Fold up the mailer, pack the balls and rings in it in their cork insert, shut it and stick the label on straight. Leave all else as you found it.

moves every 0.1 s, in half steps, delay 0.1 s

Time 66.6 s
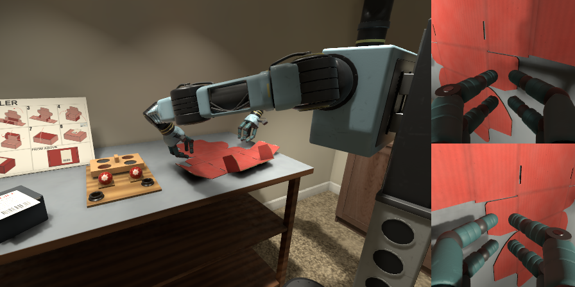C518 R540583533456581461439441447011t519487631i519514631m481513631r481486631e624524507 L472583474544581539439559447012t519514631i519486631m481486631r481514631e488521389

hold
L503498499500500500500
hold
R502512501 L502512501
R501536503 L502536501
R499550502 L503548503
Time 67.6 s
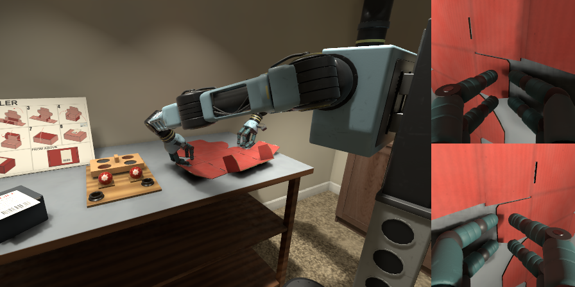C518 R539592533456581461439441447011t519487631i519514631m481513631r481486631e620528505 L472592475545581539439559447012t519514631i519486631m481486631r481514631e491525393

R490498486 L516498509
R491496489 L512496508
R494490492 L509490505
R496488492 L508488502
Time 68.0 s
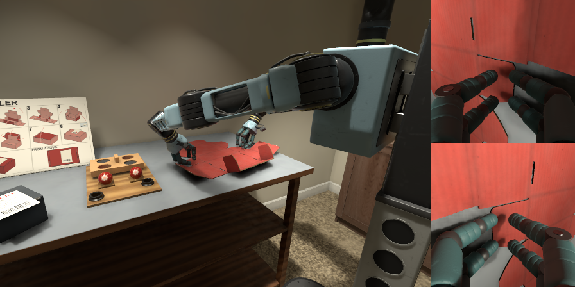C518 R538592532456581462438441447012t519486631i519514631m481513631r481485631e619528505 L474592477544581539439559447013t519514631i519486631m481486631r481515631e491525394

R496484492499498502500 L508484502
R496480492 L508480501r500497499
R497474491500500500500t499503500r500503499 L510474501500500500500t499496500r500496499
R493468489503500497500t499504500r500504499 L513470504497500501500t499496499
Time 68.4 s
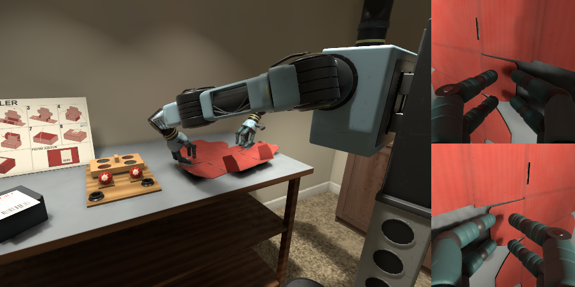C518 R537590532456581462439442447014t519484631i519514631m481513631r481483632e620527506 L475590477544581539439558447015t519517632i519486631m481486631r481517632e490524393

R490464486506500494500t500504499i500496499m500497499r500506498 L516464509494500506500t499495499r500495499
R483462482509500492500t500507497i500492497m500492497r500511496 L521462513491502510500
R480462479510500489500t500506497i500494498m500494498r500508497 L525462519490502511500t500494499r500495499
R475464473510500489500t500503498i500497499m500498499r500505498 L530464523490500511500t500495498r500495498
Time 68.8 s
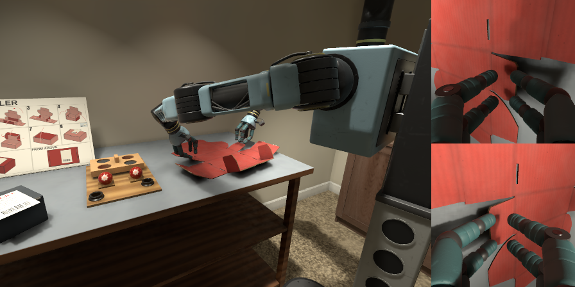C518 R536584530459584465436446445011t518485631i519511630m481511630r481485631e621523507 L476584478541584535436554445014t518516632i519486631m481486631r481515632e489520392

R469468471511500487500t500501500m500501501 L534468526489500513500
R470474469509500490500i500501501m500502501r500501500 L536474526491500510500
R470478469m500501500r500502500 L534480526t501498500
R476486475t500498502i500505502m500505502r500496502 L529486520499500502500t501499500r500499500
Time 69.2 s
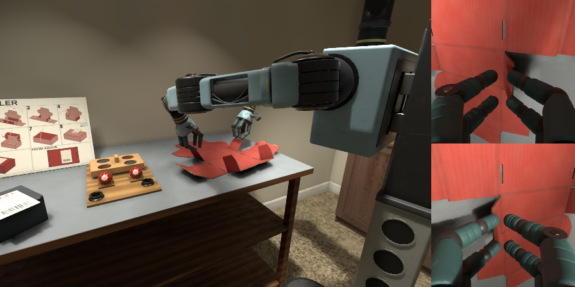C518 R531578526466589471432455442004t518488630i519509629m481509629r481490629e618519507 L481578482534589529432545441010t518511630i519486631m481486631r481511630e489515395

R484492484500500500500 L518492510t501501501r500500501
R503492499497500501500t500497502 L501490496503500499500r500502501
R522484516496500505500t500497501 L480482479504500495500t500503501r500503501
R545486536496500505500t500499500m500501500 L458486461504500495500
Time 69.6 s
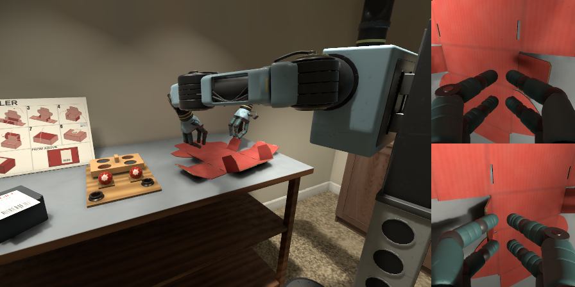C518 R528576524467590471432456441010t518486631i519513631m481513631r481487631e616518507 L484576485533590529432544441009t519511631i519486631m481486631r481511630e490514397

R565506551i500501500 L439506442503500497500
R574532558 L431532435
R570550557t500501500 L434550438t500501500
R551548542 L452548455
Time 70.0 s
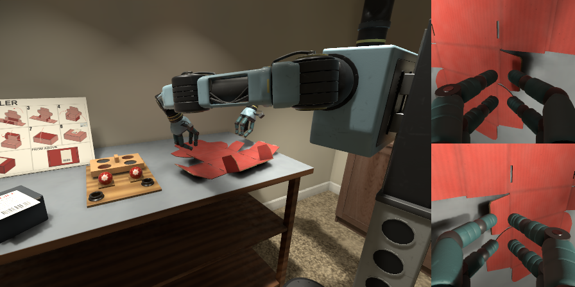C518 R538577532464588469433453442012t518485631i519514631m481514631r481486631e623519508 L474577476535588531433547442011t519513631i519486631m481486631r481513631e487515391

R529530522500500500500 L475528475
L493510489
R504500499
hold
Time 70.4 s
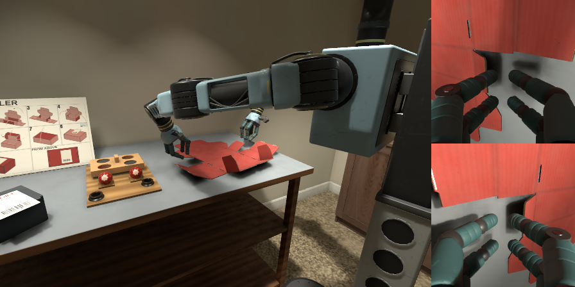C518 R544583538464588469434453442011t518486632i519514631m481514631r481486631e625521508 L468583471536588531433547442012t519514631i519486631m481486631r481513631e487518389

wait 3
L503498499
L504498499
hold
hold
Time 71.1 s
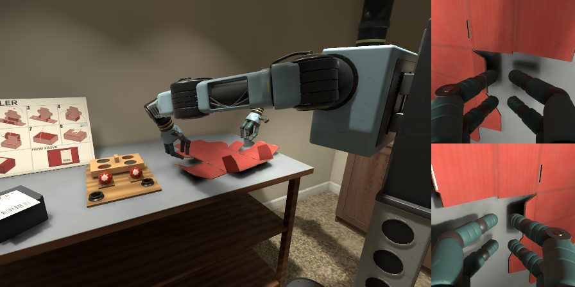C518 R545583538464588469433453442011t518486632i519514631m481514631r481486631e625521508 L468583471535588531433547442012t519514631i519486631m481486631r481513631e487518389

hold
R494526494 L501526498
R485550487501500498500 L503550499
R479548480 L511548506
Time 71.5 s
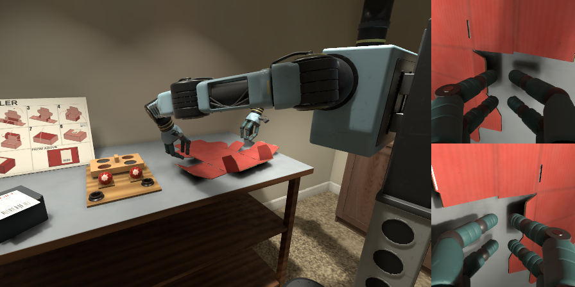C518 R544584537464588469433453442011t518486632i519514631m481514631r481486631e624522508 L468584471535588531433547442012t519514631i519486631m481486631r481513631e487518390

R477524480 L518522514499500502500
R480494479503500497500 L524494516497498503500
R480478477506500496500 L526478517496500507500
R478470476508500494500 L528472518493500508500
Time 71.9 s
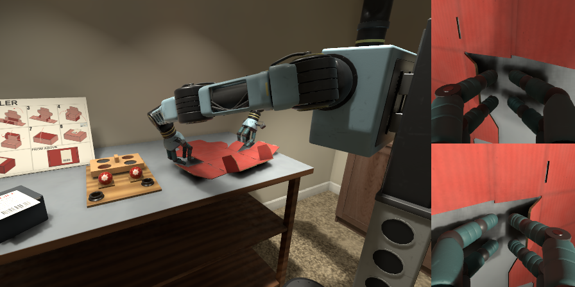C518 R540590534466589469433454442011t518486632i519514631m481514631r481486631e620524506 L470590473535589530433546442012t519514631i519486631m481486631r481513631e489521393

R471472472509500492500 L532472523493500508500m500499500
R464476467509500490500 L538476531492500510500
R458480461508500488500 L543480535490500511500
R456484456511500487500 L548486539489500513500
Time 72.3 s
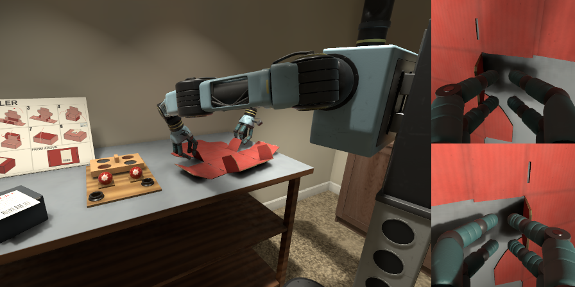C518 R535585530470592474431460440011t518486632i519513631m481513631r481486631e618521506 L475585477530592526431540440011t519514631i519487631m481487631r481513631e489517395

R454492455513500485500i500502501 L551492542487500515500e529478554
R453498457516500484500m500501501 L550498540486500518500i500499500m500498500
R457504458516500482500 L547502536483500520500
R462512462517500480500 L542510533483500520500
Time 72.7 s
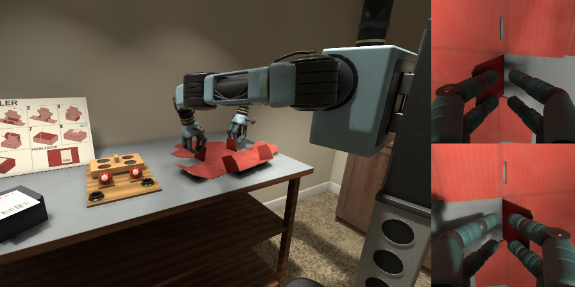C518 R527584523478596481428471437011t518486632i519514631m481514631r481486631e609518504 L483584485522596519428529437011t519514631i519487631m481487631r481513631e493514403

R467520466517500480500 L539518530484500518500
R473526472516500482500m500501500 L532526523486500517500
R478528476513500485500 L526528517489500515500m500498501
R485526482509500490500 L518528510492500512500
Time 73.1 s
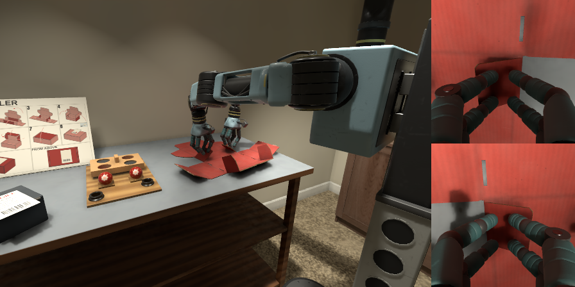C518 R521587517490599491425487435011t518486632i519514631m481513631r481486631e597518496 L490587490511599508425514435011t519514631i519487631m481486630r481513631e502514413

R492524487m500501500 L513524506
R498516493 L508516502
Lm500499501
R503504497i500502500m500501500
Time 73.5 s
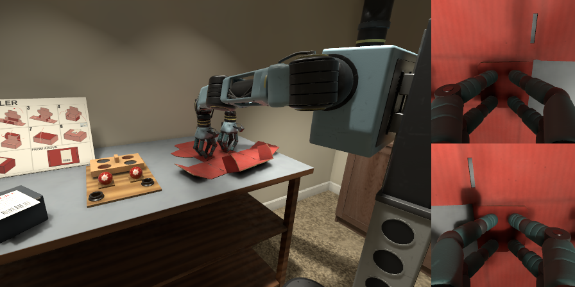C518 R518591515495600495425493435011t518486632i519513631m481513631r481486631e591519491 L492592492506600505425507434012t519514631i519486631m481486631r481513631e508516418

hold
hold
R518478510493500508500t500489499i500515500m500514500r500489500 L486478485507500492500t500510500i500487501m500486501r500511500
R532456523486500517500t500477500i500530500m500530500r500477500 L471456472514500482500i500485500m500484500
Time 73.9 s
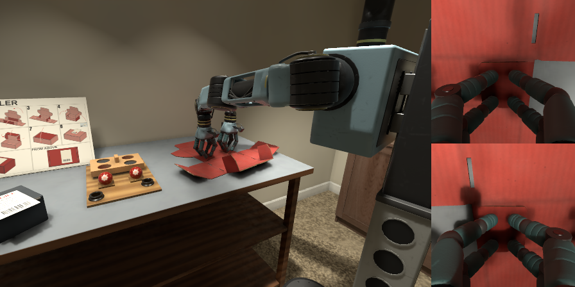C518 R518592515494600495425492435011t518486632i519514630m481513630r481486631e591520491 L492591492506600505425508435012t519514631i519486631m481486631r481513631e508517418

R551448542477500526500t500474500i500533499m500533499r500474500 L450448452521500473500i500489500m500484500
R562454548476500528500t500481500i500530498m500520500e598488561 L445452444524500472500i500496500m500489499
R549436529484500516500i500515498m500508499e569476541 L457442457509500490500i500501500m500498500
R527416496497500501500i500501500m500500501 L484426478489500513500m500504500
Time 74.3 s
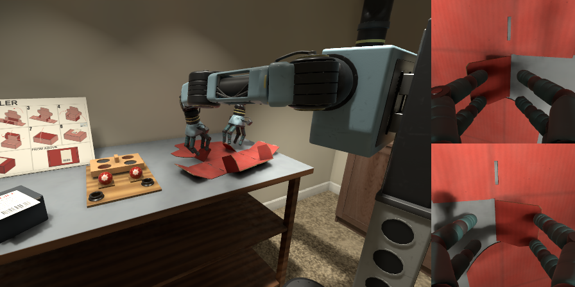C518 R526584522480596483427474437070t518460632i519547630m481543631r481462632e606518502 L484584485520597517427526436033t519524631i519474631m481470631r481524631e495513405

R507428447508500490500i500494501m500499500 L517434499473500531500m500506500
R503458408513500485500i500493502 L535456507469500536500
R502484385513498485500i500495501 L532480506477500526500
R500496378511498485500r500499500
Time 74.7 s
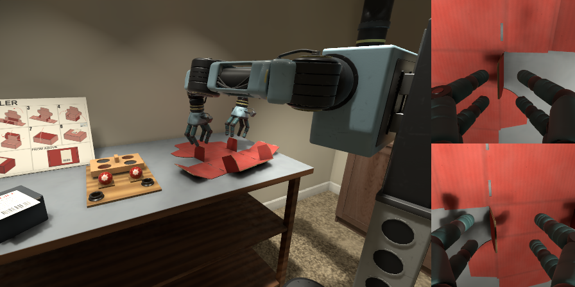C518 R528573512485598488426481436069t518459631i519544631m481542631r481459631e612511506 L486574485503600503425504435032t519524631i519476631m481475631r481524631e496505407

R498506377511500485500 L505498497
R498518384511500485500
R501552414512500483500
R502578450511500485500
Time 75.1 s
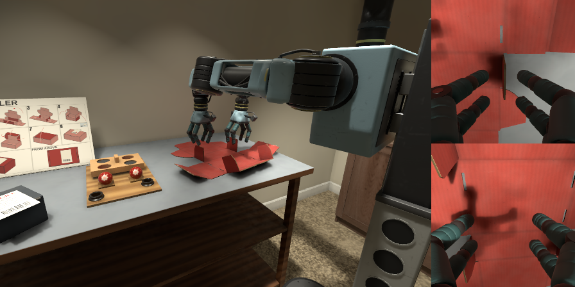C518 R528575492494600495425493434067t518459631i519542631m481542631r481459631e608508504 L487573485500600500425500434032t519524631i519476631m481475631r481524631e498504410

R502568482508500490500
R502534494
hold
hold
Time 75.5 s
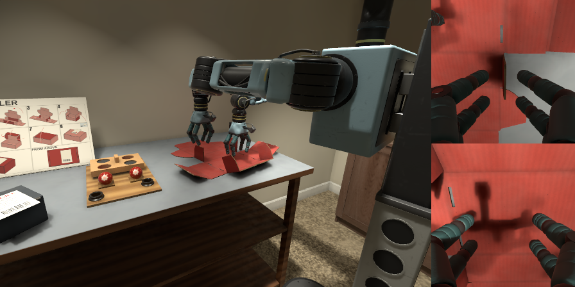C518 R528585488500600500425500434067t518459631i519542631m481542631r481459631e602512501 L487573485500600500424500434032t519524631i519476631m481475631r481524631e498504410

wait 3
R502500501
hold
R502500501 L501500496
hold
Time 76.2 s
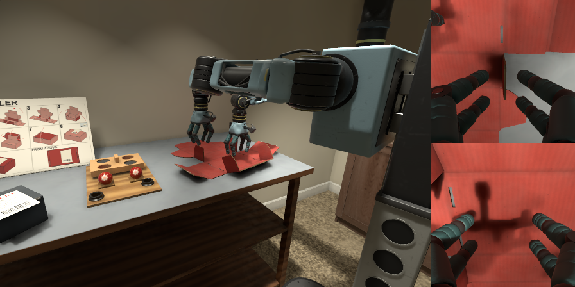C518 R528585488500600500425500434067t518459631i519542631m481542631r481459631e602512501 L487573485500600500424500434032t519524631i519476631m481475631r481524631e498504410

hold
hold
R503518499t500494500i500506500m500506500r500494500 L503522497
R503536497502500501500t500482500i500518500m500518500r500482500 L505544497
R503544497t500482500m500518500r500482500 L505554497
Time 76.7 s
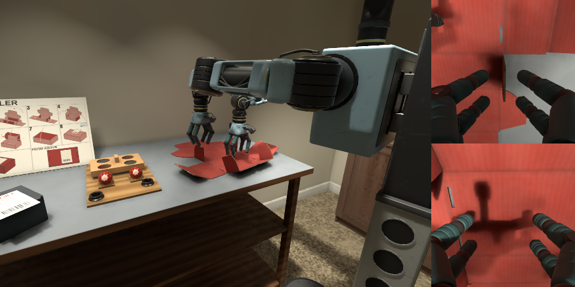C518 R528587488500600500425500434072t518456631i519544631m481544631r481456631e602513500 L487575485500600500425500434032t519524631i519476631m481475631r481524631e498505410

R501538496 L503546499
R501532496 L501528496
R501526498 L501512496
R503516499
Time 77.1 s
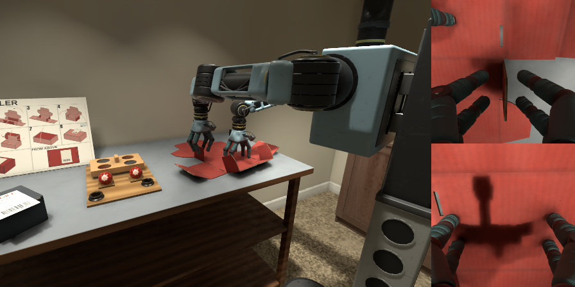C518 R528594488500600500425500434103t518440631i519559631m481559631r481440631e601516499 L487583485500600500424500434032t519524631i519476631m481475631r481524631e499509411

Ri500502500
hold
hold
Rm500502500
Ri500503500
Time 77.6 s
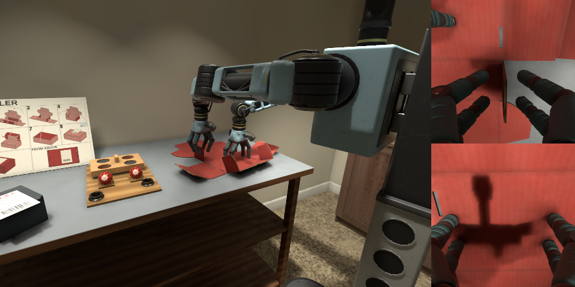C518 R528594488500600500425500434104t518439631i519559632m481560631r481440631e601517499 L487583484500600500425500434032t519524631i519476631m481475631r481524631e500510411

hold
Ri500503499r500499499
L499498502
Ri500503499
Rt501501500i500504499
Rr500499500
L501500498
hold
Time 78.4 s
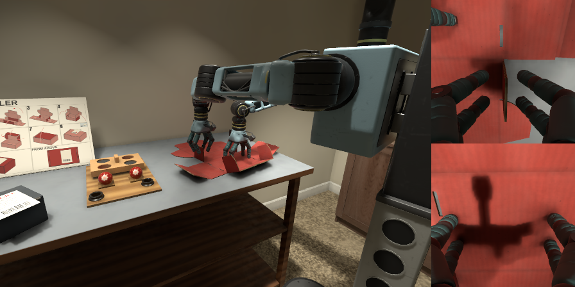C518 R528594488500600500425500434104t519440631i519560631m481561631r481440631e601517499 L487583485500600500425500434032t519524631i519476631m481475631r481524631e500510411

R503514499 Lm500505502r500495502
Lm500513496r500487496
Rm500499500 Lm500513496r500487496
Lm500513496r500487496
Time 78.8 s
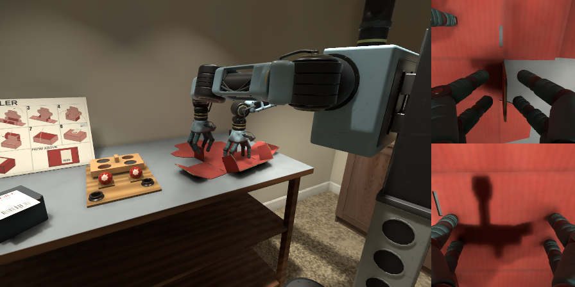C518 R528594488500600500425500434105t519439631i519561631m481561631r481440631e601517499 L487583485500600500424500434032t519524631i519476631m481482631r481518630e500510411

Rr500499501 Lm500512495r500488495
Lm500512495r500488495
Ri500502500 Lm500512494r500488494
Lm500512494r500488494
hold
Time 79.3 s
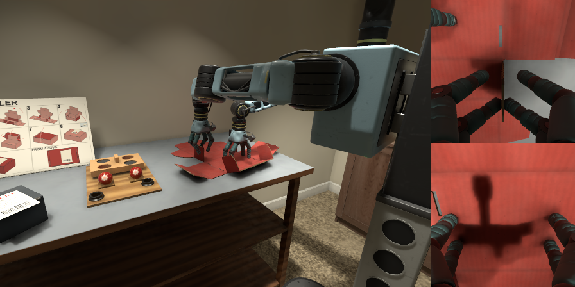C518 R528594488500600501425500434105t519439631i519561631m481560631r481439631e600517499 L487583485500600500425500434032t519524631i519476631m481493627r481507626e500510411

Rt500502501
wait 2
L504494495
Rt499502500i500501500r500500499 L509488490
L513486485
L514486482
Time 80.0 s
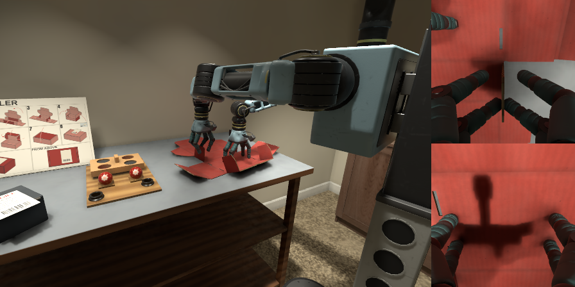C518 R528594488500600500425500434105t519440631i519561631m481560631r481439631e600517499 L488582484500600500425500434032t519524631i519476631m481493627r481507626e499509410

L517486480
Rm500499501 L518488478
L520490477
Rt500502501i500499500 L521492475
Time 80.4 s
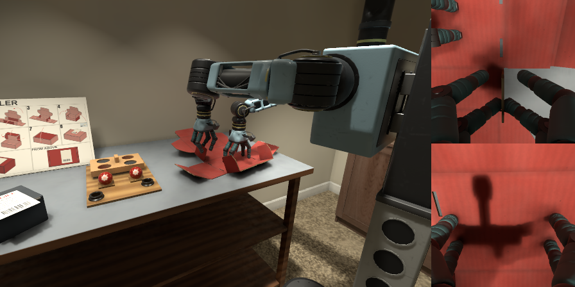C518 R528594488500600500425500434106t518440631i519561631m481561631r481439631e601517499 L491580480500600500425500434032t519524631i519476631m481493627r481507626e496506407

L523494476
L523496474
L523498474
Rr500501500 L523502474
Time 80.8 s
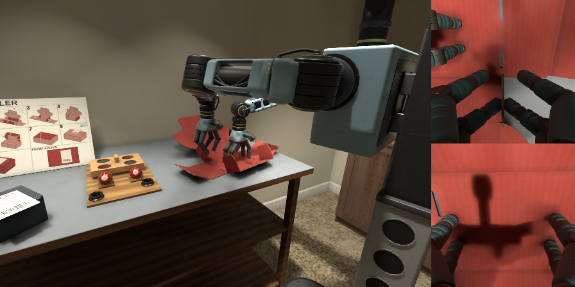C518 R528594488500600500425500434105t518439631i519561631m481561631r481440631e601517499 L494579476500600501425500434032t519524631i519476631m481493627r481507626e493504403

Rm500498501r500501501 L526506473
Rt500502501 L526510471
L529516469
R502512501t500502502 L530522468
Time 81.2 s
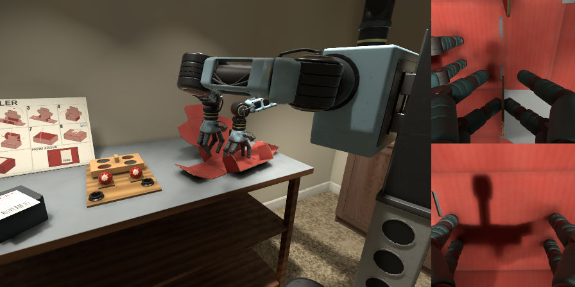C518 R528594488500600500425500434105t518439631i519561631m481561631r481440631e601517499 L498580472500600501425500434032t519524631i519476631m481493627r481507626e490503399

R502494501i500499501 L528528467
R504476501m500498500 L526532471
R502472501 L517524480
Ri500495501m500497501r500504501
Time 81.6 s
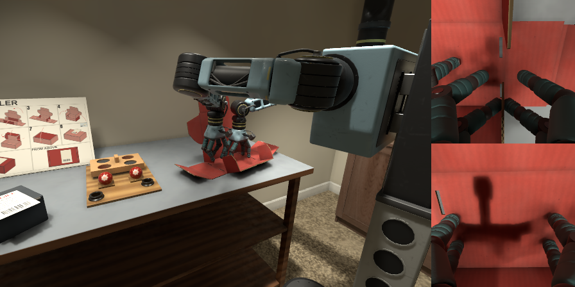C518 R528592488500600500425500434103t518441633i519560631m481559632r481440631e601516499 L503585467500600501424500434032t519524631i519476631m481493626r481507626e489504395

Rt500504500i500489502m500492502r500510502
R503498499t500498499i500499500m500499500r500502500 L503504497
Rt500502500i500495501m500494501r500506501
R504492499t500501498i500499498m500499498r500501498
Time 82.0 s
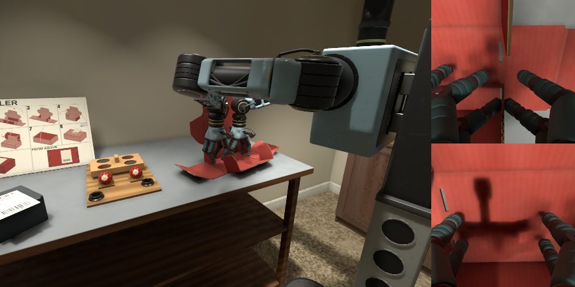C518 R528590488500600500425500434096t518442632i519555633m481555633r481446633e601515500 L503585466500600501425500434032t519524631i519476631m481493626r481507626e488504395

R513458500503500503500t500509499i500492499m500492499r500508499 L504504499
R523422501504500506500t500509499m500493499r500508499 L504504499498498499500
R541400505508498507500t500511499i500491499m500490499r500510499 L507504498
R559404507508498507500t500511500i500490500m500490500r500511500 L507504498
